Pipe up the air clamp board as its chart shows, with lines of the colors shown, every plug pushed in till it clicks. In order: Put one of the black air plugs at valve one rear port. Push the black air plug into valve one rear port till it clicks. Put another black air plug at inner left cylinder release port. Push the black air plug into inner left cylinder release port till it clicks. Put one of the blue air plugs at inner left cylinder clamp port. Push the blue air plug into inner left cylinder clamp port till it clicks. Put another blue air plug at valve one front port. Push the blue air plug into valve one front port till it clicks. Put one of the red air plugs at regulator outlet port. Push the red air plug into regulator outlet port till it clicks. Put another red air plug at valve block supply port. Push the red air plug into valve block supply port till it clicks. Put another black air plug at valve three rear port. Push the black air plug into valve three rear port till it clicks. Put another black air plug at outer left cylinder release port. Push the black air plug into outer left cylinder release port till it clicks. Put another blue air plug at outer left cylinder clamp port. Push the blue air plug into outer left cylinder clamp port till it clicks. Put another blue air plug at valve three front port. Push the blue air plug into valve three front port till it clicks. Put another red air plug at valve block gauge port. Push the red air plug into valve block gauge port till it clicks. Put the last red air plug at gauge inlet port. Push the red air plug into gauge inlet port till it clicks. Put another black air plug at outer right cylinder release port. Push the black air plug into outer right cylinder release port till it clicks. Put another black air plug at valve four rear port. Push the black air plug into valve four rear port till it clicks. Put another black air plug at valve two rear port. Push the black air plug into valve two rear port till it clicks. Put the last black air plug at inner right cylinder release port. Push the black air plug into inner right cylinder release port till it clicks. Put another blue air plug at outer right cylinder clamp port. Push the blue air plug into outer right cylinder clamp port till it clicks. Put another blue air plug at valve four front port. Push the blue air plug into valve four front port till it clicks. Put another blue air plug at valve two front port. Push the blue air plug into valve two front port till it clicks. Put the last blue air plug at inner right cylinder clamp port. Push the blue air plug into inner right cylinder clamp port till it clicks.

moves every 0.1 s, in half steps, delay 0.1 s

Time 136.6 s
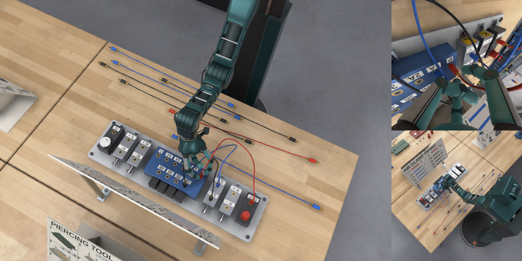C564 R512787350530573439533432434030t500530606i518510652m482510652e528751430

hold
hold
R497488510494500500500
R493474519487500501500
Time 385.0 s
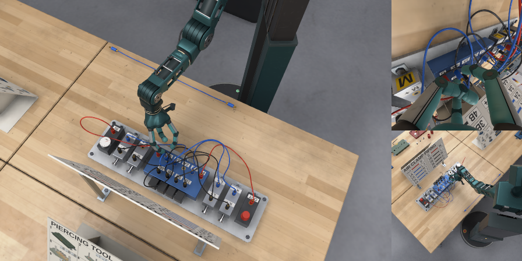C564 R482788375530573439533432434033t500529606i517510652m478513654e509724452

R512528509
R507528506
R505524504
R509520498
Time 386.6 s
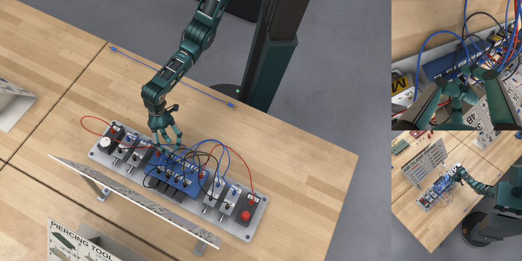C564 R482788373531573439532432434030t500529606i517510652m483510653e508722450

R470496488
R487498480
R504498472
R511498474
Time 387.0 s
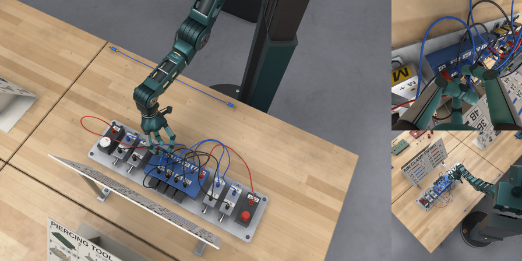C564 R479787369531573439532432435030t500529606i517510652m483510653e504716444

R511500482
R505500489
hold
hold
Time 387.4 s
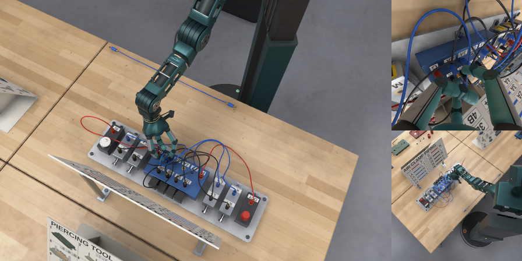C564 R480787366530573439533432434030t500529606i517510652m483510653e504714442

R499500502
hold
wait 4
R500498500
Re503518505
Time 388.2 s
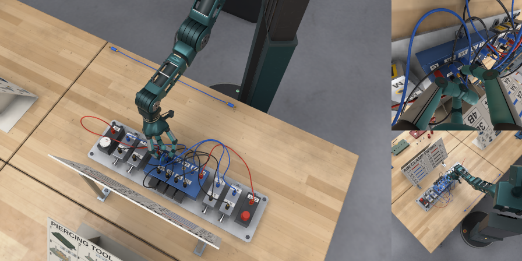C564 R480787366530573439533432434030t500529606i517510652m483510653e504714442

Re506532508
Re506542508
R500498500e504542507
Re505544505
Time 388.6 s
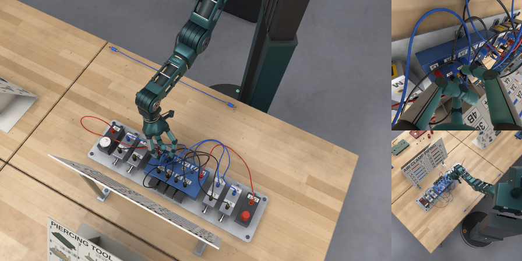C564 R480787367530573439533432434030t500529606i517510652m483510653e505722444

Re503542505
Re501540502
R500500500e500534500
R500502500e500526500
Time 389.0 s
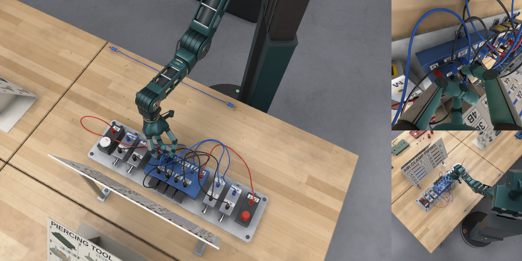C564 R480787366530573439533432434030t500529606i517510652m483510653e506731444

Re500518500
hold
hold
hold
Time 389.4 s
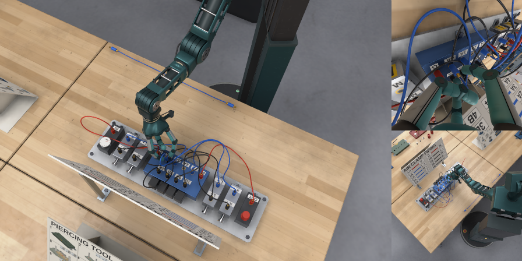C564 R480787366530573439533432434030t500529606i517510652m483510653e506733444

R496506505500492500500
R494510509500484500500
R488516513500474500500
R486520515500468500500
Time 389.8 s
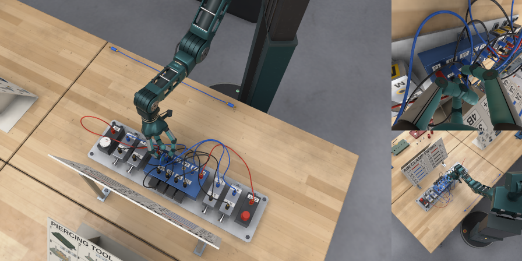C564 R479788368535573442538432437030t500529606i517510652m483510653e503731444

R489522509500478500500
R495522503
R502518499
R503512497
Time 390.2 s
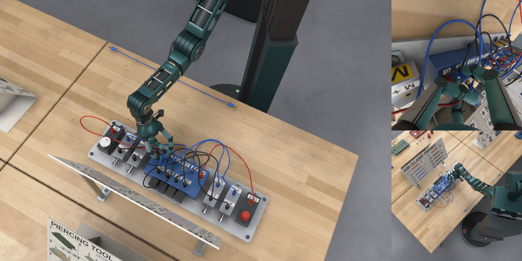C564 R478793370543573447545432443030t500529606i517510652m483510653e500728442

R504508493
R508506488i500500501
R509506484
R511506482
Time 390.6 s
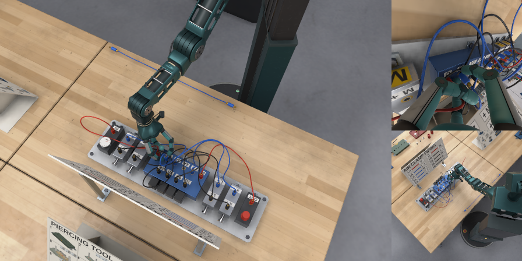C564 R478794368543573447545432443030t500529606i518510652m483510653e500726440

R512506485
R514506487
R515506490
R516506488
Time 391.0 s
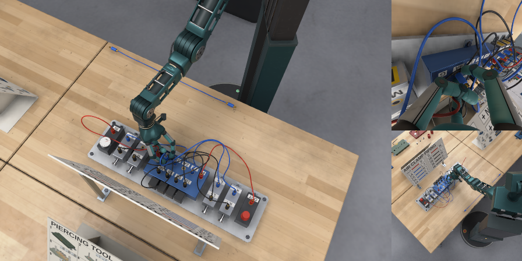C564 R480794366543573447545432443028t500529606i516509651m483510652e501726439

R518506488
R518506488m499501501
hold
hold
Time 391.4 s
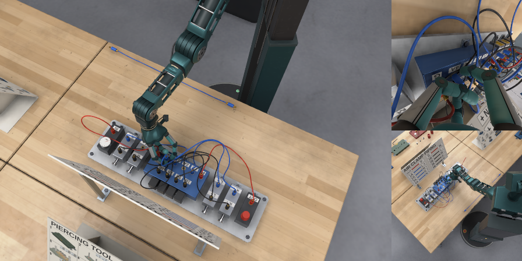C564 R482794365542573446545432443028t500530606i514508650m482511653e502726439

R507506498
hold
Rm502499499
hold
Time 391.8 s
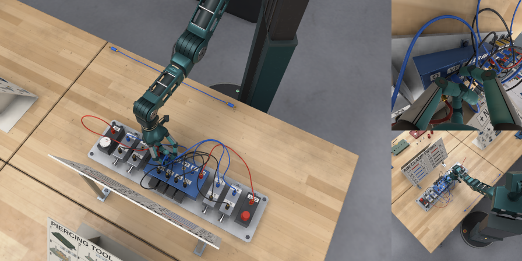C564 R482794365542573446545432443027t500529606i513508650m482511653e502726439

hold
R505498497
R502490499
R495480503
R486470506
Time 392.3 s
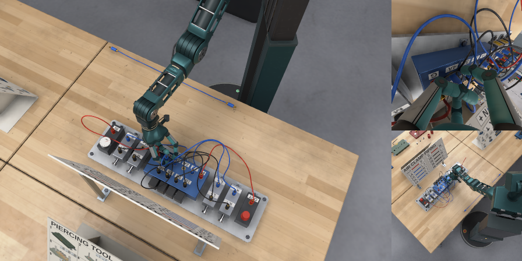C564 R482791365542573447545432443029t500529606i517510652m483510652e503727439

R485472510
R487482509
R490492506
R496496501
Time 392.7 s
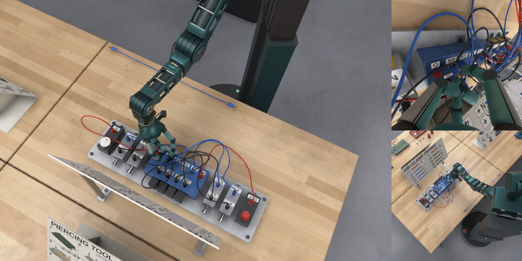C564 R480787366542573447545432443029t500529606i517510653m483510652e501727440

hold
R502500499
hold
hold
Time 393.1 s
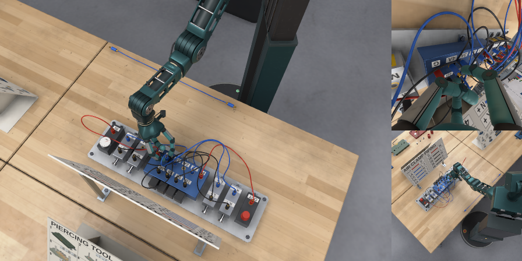C564 R480787366542573447545432442029t500529606i517510653m483510652e501727440

hold
R501500498
hold
R501498498
hold
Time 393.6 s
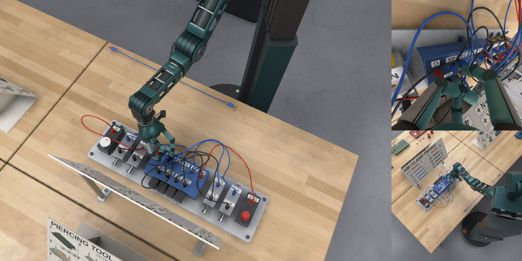C564 R480787366542573447545432442029t500529606i517510653m483510652e501727440

hold
hold
Ri489494497m511494497
hold
Ri489494497m511494497
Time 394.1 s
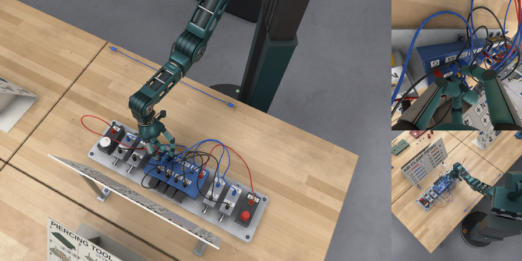C564 R480787366542573447545432442021t500529606i512507651m488507651e501727440

R500500500i489494496m511494496
Ri488493495m511494496
Rm512493495
Rt500500498m514492492
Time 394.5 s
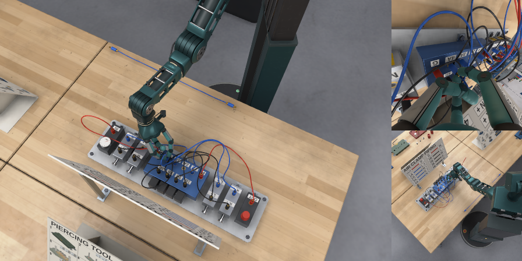C564 R480787366542573446545432443017t500529606i509505653m491505653e501727440

Rm516491490
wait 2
R500506500
R500512500
R500516500
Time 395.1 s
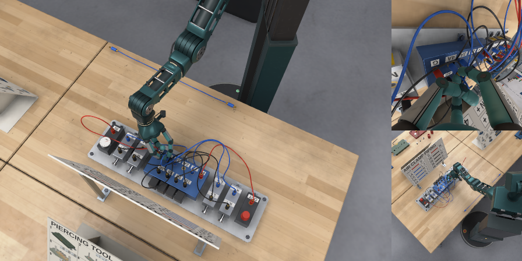C564 R479787366542573446545432443017t500529604i510506653m492505652e501726440

R499520502
R501524502
R502524501
hold
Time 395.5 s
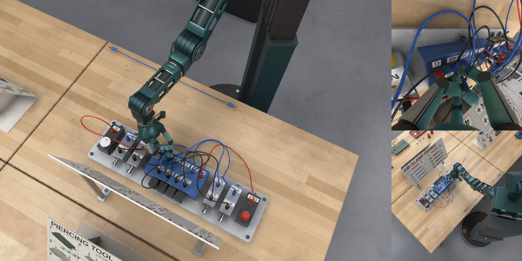C564 R479788366542572446546431444017t500529604i511506653m493504651e501726440

Rt500499499
hold
Rt500499500
Rt500500501
R502514501t500500502
R502506501
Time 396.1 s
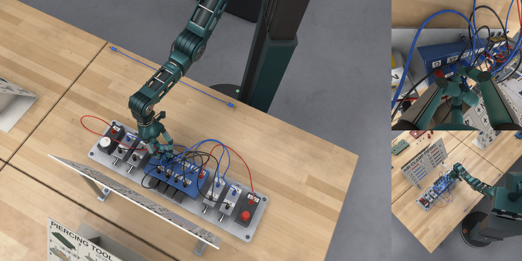C564 R479788366542573446545431444017t500529604i511506653m493504651e501726440

R502502501
R502496501
hold
hold
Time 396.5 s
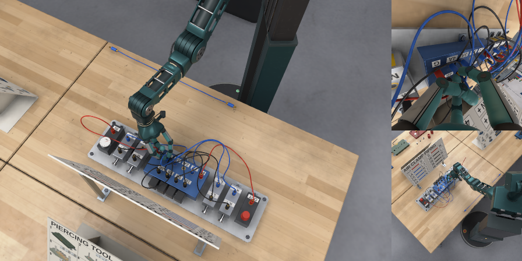C564 R479787366542573447545432442016t500529605i510506653m493504651e501727440

hold
hold
Rt500500499i505503500m498501498
Ri508504499m492504499
Rt500501500
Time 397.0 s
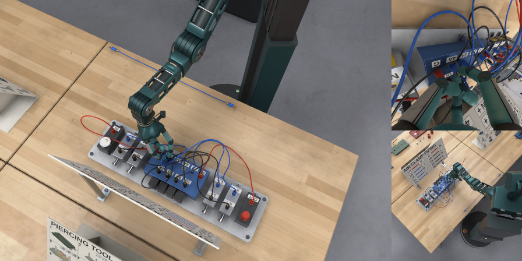C564 R480787366542573447545432442021t500529604i514508653m490506650e501726440

Rt500501501i506503500m492504499
Rt500500502i501501501m493504502
Rm497502502
Rt500500501i499499500
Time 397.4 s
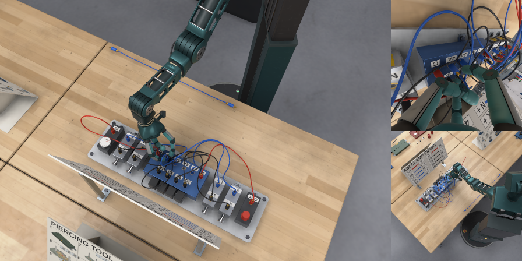C564 R480787366542573447545432443031t500529606i518510653m482511652e501726440

hold
hold
R494486509
R488472515
R481458524
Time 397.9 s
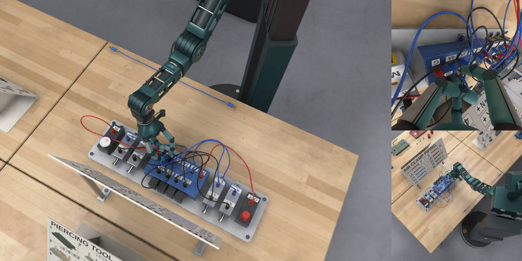C564 R478784367542573447545432443030t500529607i517510653m482510652e501727441

R475448532499498502500
R461432543502494509500
R449422557504492516500
R440434575506490522500
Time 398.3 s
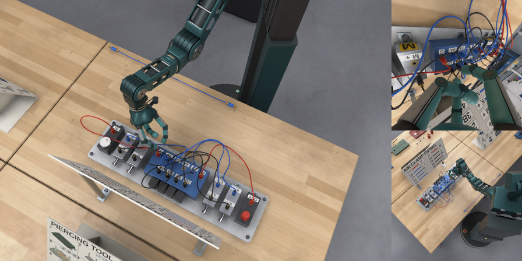C564 R470770376539577449552436443030t500530606i517510653m482510652e499729445

R434456590511488528500
R434480598516488533500
R437498603520490534500
R443516609523492535500
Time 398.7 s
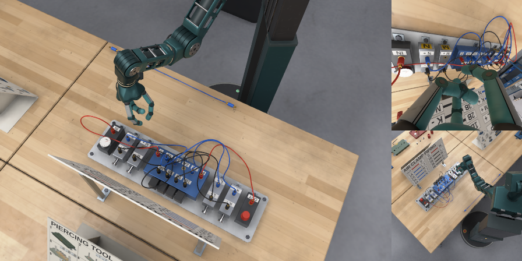C564 R456765397523588459568455442030t500529607i517510653m482510652e497734452

R447526610525494536500
R451532611528496535500
R453534612528496533500
R457536611528496533500
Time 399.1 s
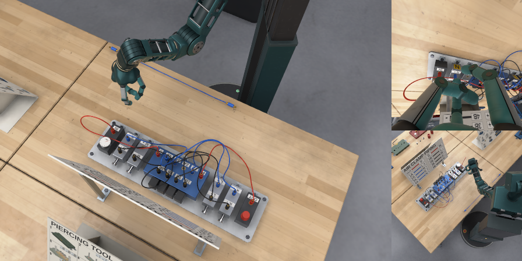C564 R445771421502597477578485439030t500530606i517510653m482510652e502742462

R459538611530498533500
R461540612530498533500
R461542614529498531500
R463542612529498531500
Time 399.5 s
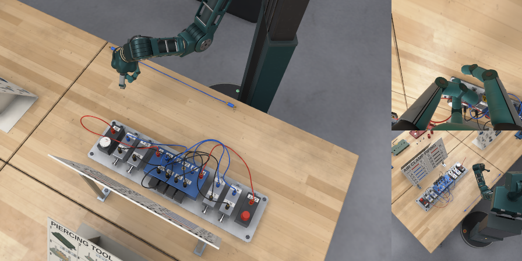C564 R436779445479598498579515441030t500530606i517510653m482510652e511749473

R465540613529498531500
R467542613529498531500
R467542613529498529500
R467542613528496526500
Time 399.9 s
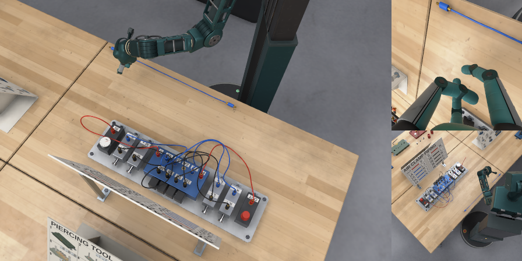C564 R428788470459590517574543448030t500530607i517510653m482510652e521754483

R469542612526496526500
R472540609525494523500
R476536597521494520500
R482530572515496514500
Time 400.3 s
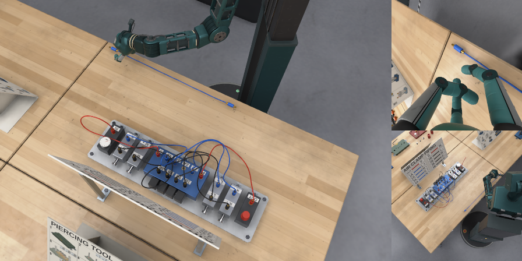C564 R421795493445578530567563460030t500530606i517510653m482510652e527756489

R490522543511496507500
R497512520
hold
hold
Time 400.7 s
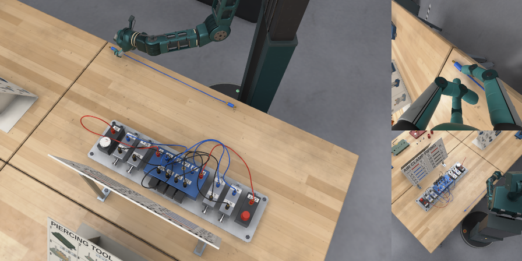C564 R420798499442575533565566464030t500529607i517510653m482510652e528756490

hold
hold
R495506503
R488514507499498502500
R481522509
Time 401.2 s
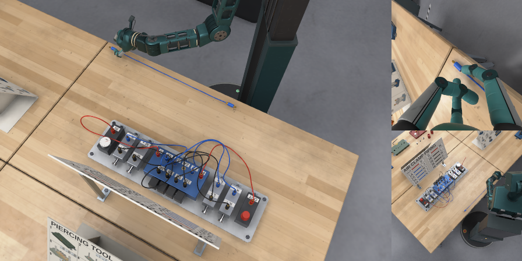C564 R419799500442575533565567464030t500530606i517510653m482510652e527756490

R478526513
R481522509500498500500
R488516507
R493508504
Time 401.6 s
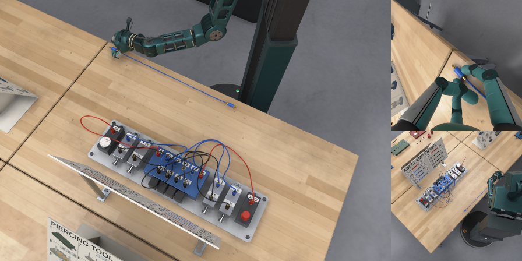C564 R415804502441574532565567465030t500530607i517510653m482510652e523755490

Rm501500501
Ri502501500
Ri503502501m500500502
hold
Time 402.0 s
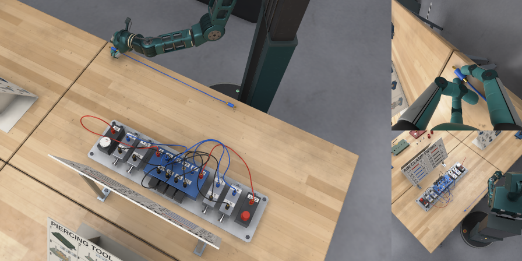C564 R414804502441574532565567465028t500530606i516509652m484509652e522755490

Ri504502502m498501502
Ri492496500m508496500
Ri488493497m514492494
Ri490494496
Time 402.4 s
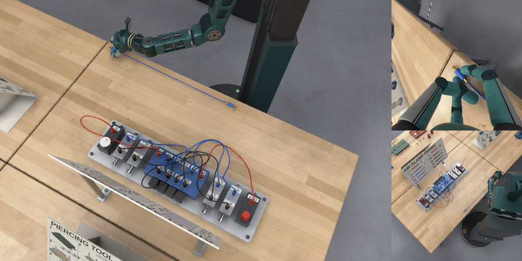C564 R414804502441574532565567465023t500530606i513508653m488507653e522755490

Ri493497497m510496494
Ri493498497m509496495
Ri494498497m509496495
Rt500500499i494498497m509496495
